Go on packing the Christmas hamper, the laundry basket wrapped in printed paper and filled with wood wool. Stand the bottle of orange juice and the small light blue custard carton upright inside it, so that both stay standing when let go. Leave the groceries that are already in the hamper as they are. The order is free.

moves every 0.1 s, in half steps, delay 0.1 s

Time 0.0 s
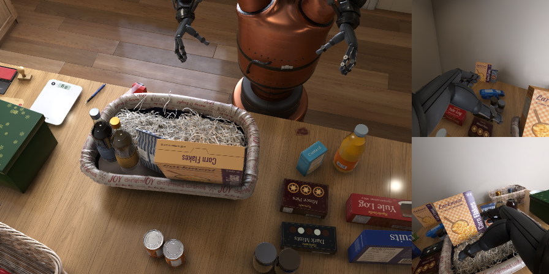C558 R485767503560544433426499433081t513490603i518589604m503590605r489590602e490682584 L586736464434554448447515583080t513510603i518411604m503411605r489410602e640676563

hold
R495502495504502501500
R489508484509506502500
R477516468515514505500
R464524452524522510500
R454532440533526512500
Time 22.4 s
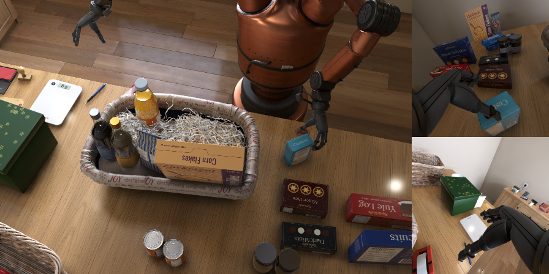C558 R385789537505591458401500489081t513490603i518589604m503590605r489590602e463706594 L584836460455587478457500590078t513506605i517415605m504415605r490415602e623727496

L486508511500506500500
hold
hold
hold
L502516500t500496500i500504500m500506501r500505500
L502532498
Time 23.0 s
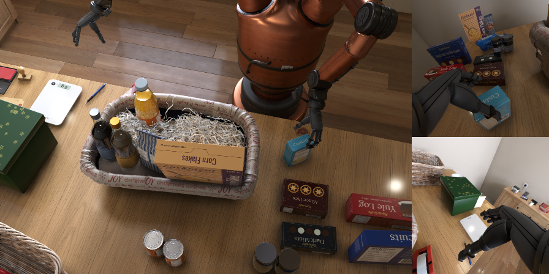C558 R385789537504591458401500489081t513490603i518589604m503590605r489590602e463706594 L582837461454587480460500591077t513506605i517416606m504415605r490415602e622729495

L499544496t500496500i500504500m500505500r500505500
L499550496i500501500m500499500r500503500
L500552500t500496500i500502500m500501499
L500548500t500499500m500502500
L500538500t500497500m500502500
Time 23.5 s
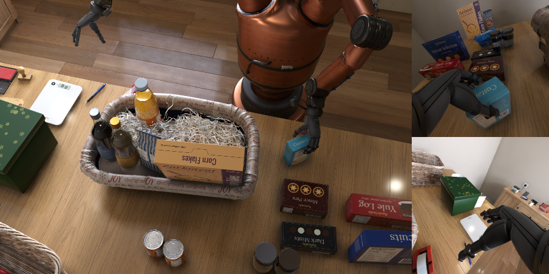C558 R385789537505591458401500489081t513490603i518589604m503590605r489590602e463706594 L582850461454587480460500591066t513499605i517421606m504420605r490421602e621742492

L500526500t500501500i500499500
L500512502t500497500i500501500m500501500
Lt500501500i500501500m499500500
L500500502i500501500
hold
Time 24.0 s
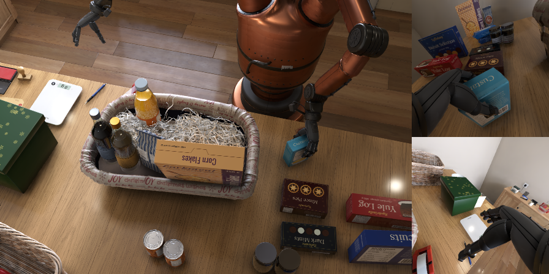C558 R385789537504591458401500489081t513490603i518589604m503590605r489590602e463706594 L582855461454587480459500591064t513499605i517422606m503422605r490421602e621745492

Lt500497500i500504500m500505500r500505500
hold
Lm501505500r500505500
Lt500497500i500504500m501505500r500505500
Lt500497500m500505500r500505500
Li500504500m500505500r500505500
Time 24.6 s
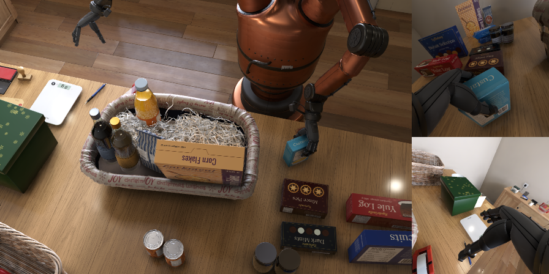C558 R385789537504591458401500489081t513490603i518589604m503590605r489590602e463706594 L582855461454587480459500591054t513495605i517428606m504429605r490428602e621746492

Lt500497500i500504500m500505500r500505500
Lt500497500i500504500m500505500r500505500
Lt500497500i501504500m500505500r500505500
Lt500496500i501505500m500505500r500505500
Li500505500m500506500r500505500
Lt500501500i500506500r500505500
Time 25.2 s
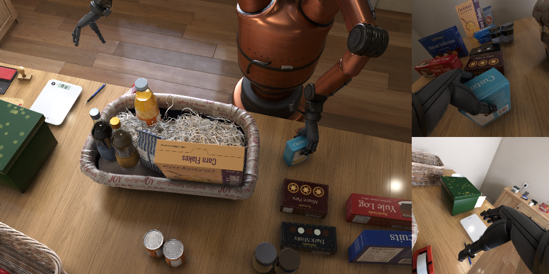C558 R385789537504591458401500489081t513490603i518589604m503590605r489590602e463706594 L582854461455587479459500591045t513494605i518435606m503436606r490436602e621745492

Li500506500m500506500r500506500
Li500507499m500507499
Lt500500499i500508499m500507499r500506499
Lm500507499r500506499
Lt500499500m500507499r500506499
Li500506500m500504500r500506500
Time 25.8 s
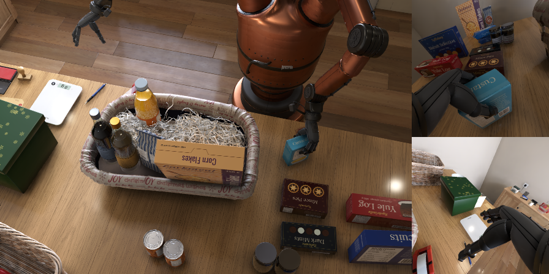C558 R385789537504591458401500489081t513490603i518589604m503590605r489590602e463706594 L582855461455587479459501591044t512497604i518440606m503441606r490441602e621746492

Lt500493501i500504499m500502499r500507500
Lt501488500i500506498m500503498r500505499
Lt501486500i500507498m500504498
hold
Lr500503499
Lm500505499
hold
L500496500i499507499r500503499
L500482500t501489500
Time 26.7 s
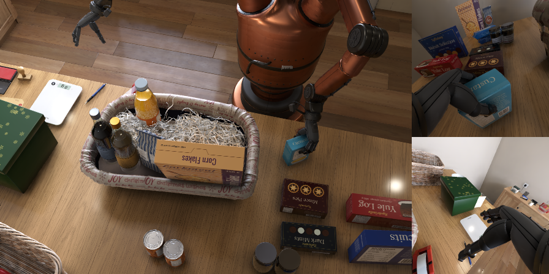C558 R385789537504591458401500489081t513490603i518589604m503590605r489590602e463706594 L582855461455587479460500591040t512494604i518441606m503442606r489441603e621745492

L500464500m500505499
L500436498i500508498
L502412500t501489499m500506498
L502396500i500509498
L502390500
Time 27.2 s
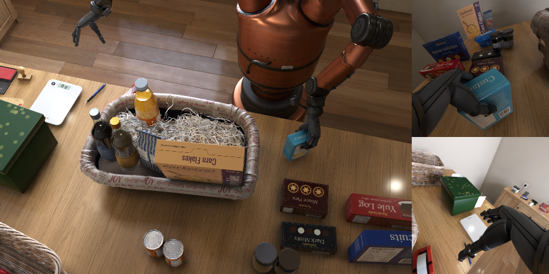C558 R385789537504591458401500489081t513490603i518589604m503590605r489590602e463706594 L582840461454587480460500591038t512493604i517442606m503442606r489442603e622729495

L500386500t501489500
L496386501t501488500
L486390503m501506499
L471396508
L447406512500504500500
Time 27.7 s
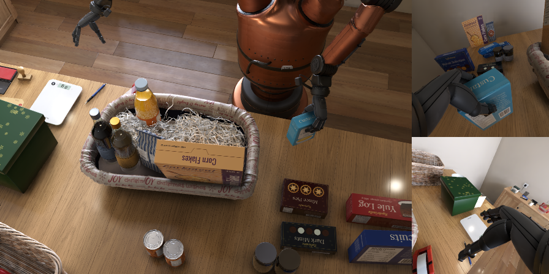C558 R385789537504591458401500489081t513490603i518589604m503590605r489590602e463706594 L580811461455587480460500591037t512493604i517442606m503443606r489442602e622702509

L428424516500510500500
L412448517500514500500i500509498
L402468519500516500500e457490508
L394486523502516500500
L394494523502516502500t501488499m500506498
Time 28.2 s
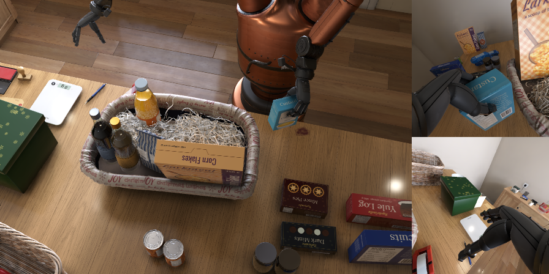C558 R385789537504591458401500489081t513490603i518589604m503590605r489590602e463706594 L558797466453587485470500595036t512493604i517443606m504444606r489442602e611695515

L393496525500516502500
L395496525498514500500
L395496525500514500500
L394496523500514500500
L394496523500516500500
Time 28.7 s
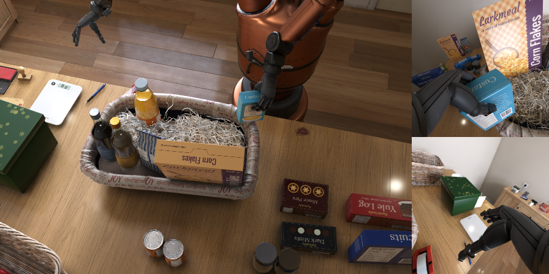C558 R385789537504591458401500489081t513490603i518589604m503590605r489590602e463706594 L529797472451587492483500599036t512492604i517444606m503444606r489442602e593699515

L396496522500516500500
L396498522500514502500
L395498525500514502500
L395502525500514500500e439534510
L397506524500514500500e439538512
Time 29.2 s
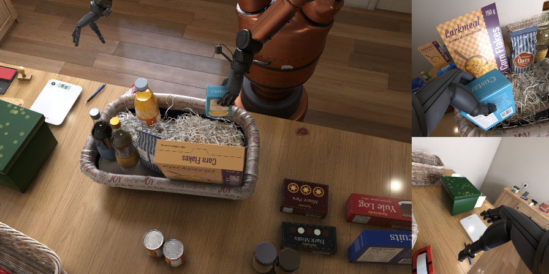C558 R385789537504591458401500489081t513490603i518589604m503590605r489590602e463706594 L500797479450587499497500600035t512492604i517444606m503444606r489443602e575706518

L397512524500516502500
L399514524498516502500
L409516522498514500500
L422516519500510500500
L443512513500508502500
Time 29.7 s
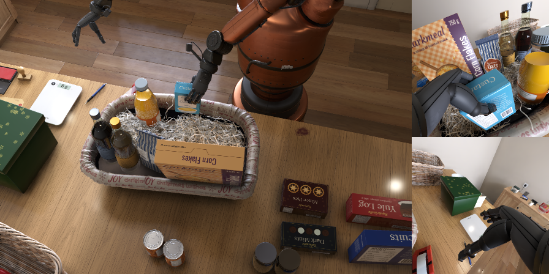C558 R385790537504591458401500489081t513490603i518589604m503590605r489590602e463706594 L474802485451587505510500599035t512492604i517444606m503444606r489443602e559719522

L465506507500506502500
L484500503
hold
hold
hold
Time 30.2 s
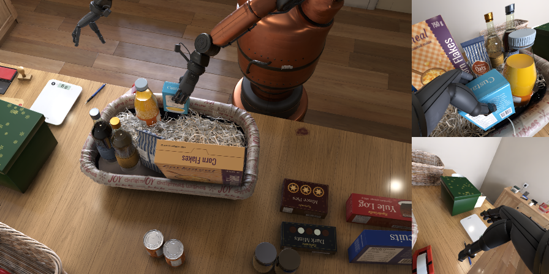C558 R385789537505591458401500489081t513490603i518589604m503590605r489590602e463706594 L466804486450587507513500599035t513492604i517444606m503444606r489443602e557723523

hold
hold
hold
L504494501
hold
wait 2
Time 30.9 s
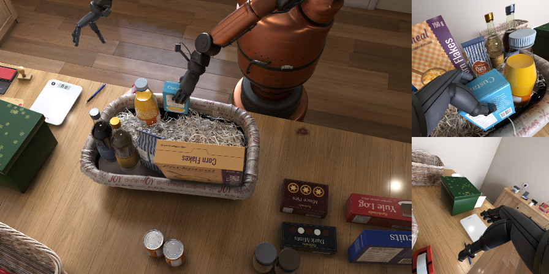C558 R385789537505591458401500489081t513490603i518589604m503590605r489590602e463706594 L467804486450586507513500599035t513492604i517444606m503444606r489443602e557723523

L495512497500498500500
L490528492498498500500
L490546492498498498500
L493554493498496500500
L497560496
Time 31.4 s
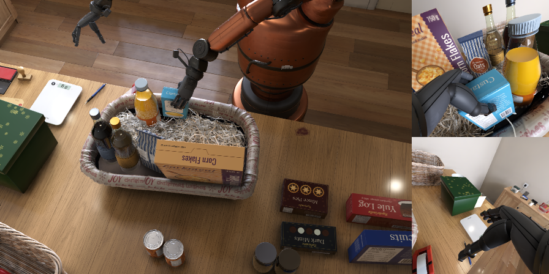C558 R385790537505591458401500489081t513490603i518589604m503590605r489590602e463706594 L465814485451587505511501599035t513492604i517444606m503444606r489443602e553731523

L499554496500500500500
L502536487
L502518479
L502512481
L502512489
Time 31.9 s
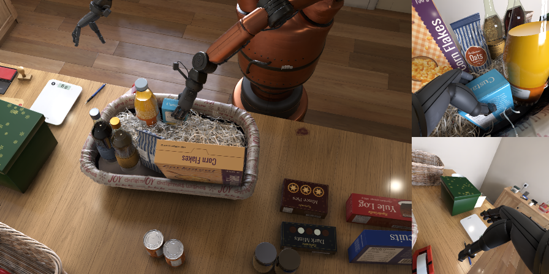C558 R385789537505591458401500489081t513490603i518589604m503590605r489590602e463706594 L464823481451587505511501599035t513492604i517444606m503444606r489443602e551740522

hold
L502500500
hold
hold
L504502499r500501500
L506502499t500494500i500499500m500498500r500495501
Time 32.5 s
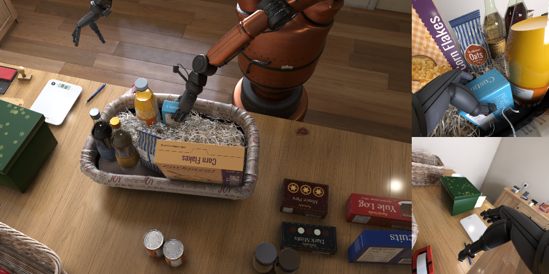C558 R385789537505591458401500489081t513490603i518589604m503590605r489590602e463706594 L464825481451587505511501599035t513492604i518444606m503444606r489443602e551741522

Lt499504501i500484501m500483501r500486502
L508500500t499511501i500475500m500477500r500476500
L508500500t499513500i500478499r500479499
L508496498t500510498m500487498r500488498
L508496498t500506498r500495499
